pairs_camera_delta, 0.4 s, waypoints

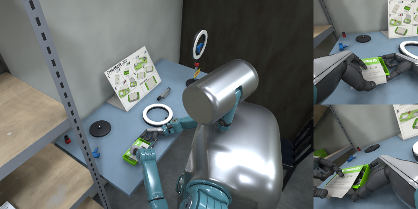R -72 231 1284, -52 80 -30, -82 -37 43, 62, tips 16 -5 125, 16 99 126, 6 45 63. L -75 251 1198, 32 26 91, 92 15 -36, 31, tips 15 -15 124, 15 -77 125, 7 -44 74. Base. Camera 1037, -1 -74 -67

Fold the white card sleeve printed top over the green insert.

R: position x=-1 y=+1 z=+1 rotation rx=+0.3 ry=+0.0 rz=+0.0 grip=-15 thumb thumb_x=-3 thumb_y=+11 thumb_z=+2 index index_x=+0 index_y=-9 index_z=+2 middle middle_x=+0 middle_y=+0 middle_z=+0 | L: position x=-3 y=+6 z=+7 rotation rx=+4.5 ry=-7.7 rz=+8.4 grip=+1 thumb thumb_x=+0 thumb_y=+0 thumb_z=+0 index index_x=+0 index_y=-1 index_z=+0 middle middle_x=+0 middle_y=+0 middle_z=+0 | base forward=+0 left=+0 turn_left=+0.0
